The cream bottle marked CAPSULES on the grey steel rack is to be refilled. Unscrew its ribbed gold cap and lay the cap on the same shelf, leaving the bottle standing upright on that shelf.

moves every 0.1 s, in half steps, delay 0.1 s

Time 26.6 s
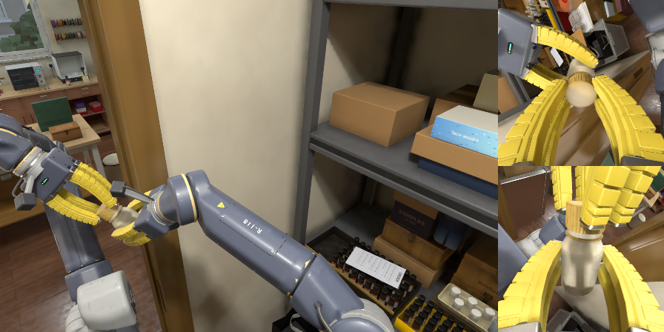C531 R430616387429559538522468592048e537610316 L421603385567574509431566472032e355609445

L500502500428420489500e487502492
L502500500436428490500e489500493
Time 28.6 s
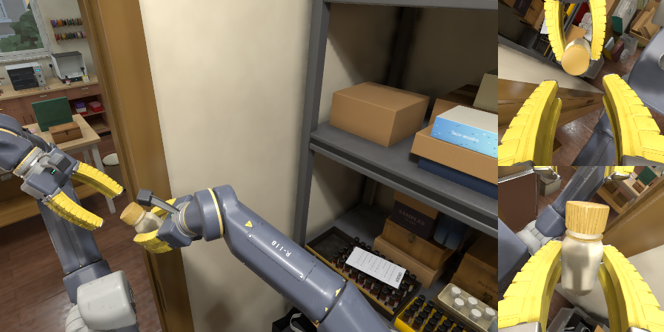C531 R449616383431554549538470587048e548616300 L421603385567574509476532408061e351609443

R615424473502544516500e515500371
R623428482504546518500
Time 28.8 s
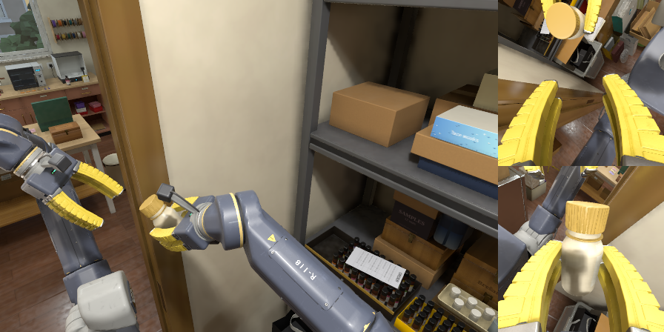C531 R461608380437549560553472580048e550616287 L421603385567574509476532408061e351609443

R631438499507548519500
R633446513509548519500
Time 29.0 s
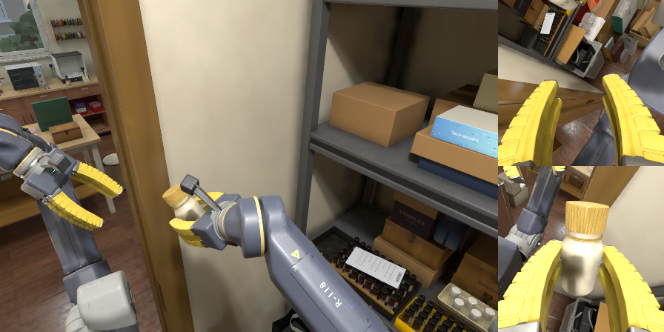C531 R471603379442545568564474572048e550617281 L421603385567574509476532408061e351609443

R635458528510548517500
R635468543510548517500e493502448
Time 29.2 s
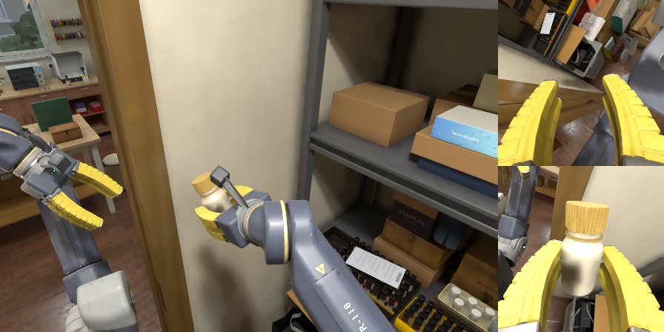C531 R488597381454538581580477556048e551619269 L421603385567574509476532408061e351609443

R633478557510546517500e492498469
R628488568512544515500e494496487
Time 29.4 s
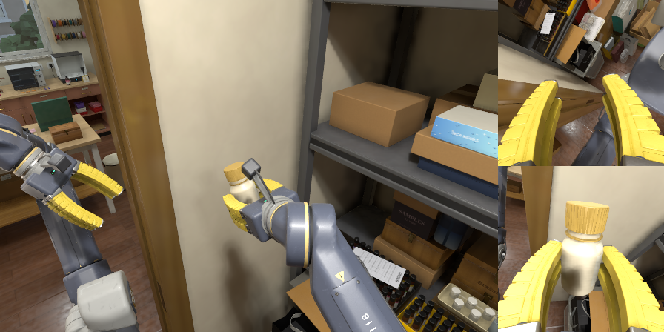C531 R499595385463533587587480545048e551619267 L421603385567574509476532408061e351609443

R627496576514542512500e494492501
R625500578514542512500
